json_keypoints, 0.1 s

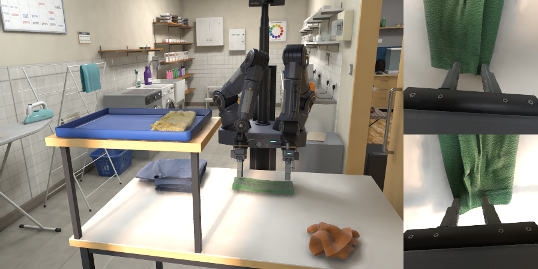R 423 -75 839, 30 0 -95, 95 1 30, 38. L 421 137 841, 31 0 -95, -95 -1 -31, 37. Base. Camera 1798 93 1415, -94 -23 -27, -23 97 -3
{"right": {"points": [386.9, -75.1, 953.3, 395.8, -75.4, 830.2, 450.8, -74.7, 847.7]}, "left": {"points": [384.5, 136.4, 955.4, 394.2, 136.4, 832.4, 448.5, 137.2, 850.0]}, "base": [0.0, 0.0, 0.000]}

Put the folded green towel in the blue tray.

{"right": {"points": [391.4, -73.2, 956.0, 391.1, -73.4, 832.1, 450.9, -72.6, 847.3]}, "left": {"points": [388.6, 136.1, 959.5, 390.5, 135.7, 835.7, 449.4, 136.6, 851.7]}, "base": [0.0, 0.1, 0.000]}
